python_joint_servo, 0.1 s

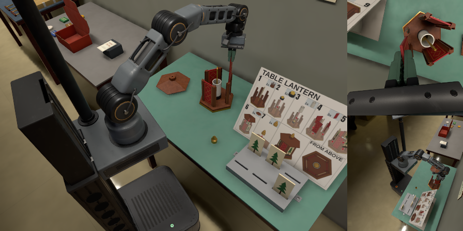R joints -8 50 59 -9 84 -32, 607 49 1068, -20 -19 -96, -67 74 0, 3. Torso joints 585. Base. Camera -14 -669 1754, 26 62 -74, 86 -49 -11
arm.servo_j([-0.143, 0.867, 1.036, -0.159, 1.474, -0.563])
arm.gripper.move(0.003)
torso.move(0.585)
base.move(0.000, 0.000, 0.000)

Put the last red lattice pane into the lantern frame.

arm.servo_j([-0.148, 0.889, 1.006, -0.169, 1.499, -0.559])
arm.gripper.move(0.000)
